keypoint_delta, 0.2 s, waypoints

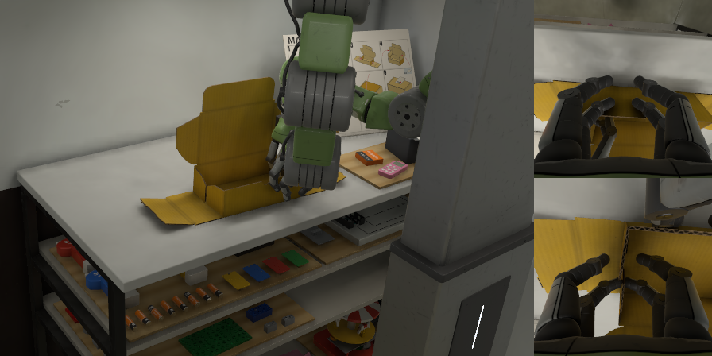R 110 790 1587, 0 100 1, -77 1 -64, 36, tips 19 -26 147, 18 26 147, -18 6 141, -18 -7 141. L 113 774 1477, -16 97 18, -77 -1 -64, 28, tips 18 22 147, 18 -22 146, -18 -20 146, -18 22 147. Base. Camera 826, 3 45 89, 100 -8 0

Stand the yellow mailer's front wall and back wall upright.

R501502499490501490512501508t500515500i500494502m500488494r500512494 L500500501497499497504499503i500500500m500495502r500500500 B500500500
